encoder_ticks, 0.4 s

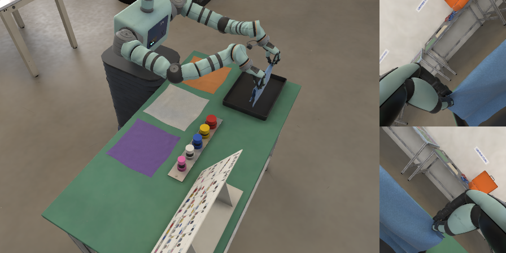R joints 90 27 -50 63 59 -84 76, 730 -43 150, 21 0 -98, 98 2 21, 0, tips 13 33 105, 18 43 106, 4 41 106. L joints 75 31 -27 74 53 -93 63, 727 154 150, 21 1 -98, -98 -2 -21, 0, tips 11 -30 104, 18 -41 105, 4 -43 105. Torso joints 181. Base. Camera 982 -1134 1103, -33 56 -76, 87 50 0
3068,2352,1475,2770,2720,1087,2908,0,13,33,105,18,43,106,4,41,106,2900,2401,1745,2889,2653,990,2764,0,11,-30,104,18,-41,105,4,-43,105,181,0,0,2048

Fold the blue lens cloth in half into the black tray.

3066,2349,1470,2765,2691,1115,2906,0,13,46,101,17,34,102,4,36,103,2897,2402,1740,2886,2627,1022,2760,0,14,-41,101,17,-35,103,3,-39,104,181,0,0,2048
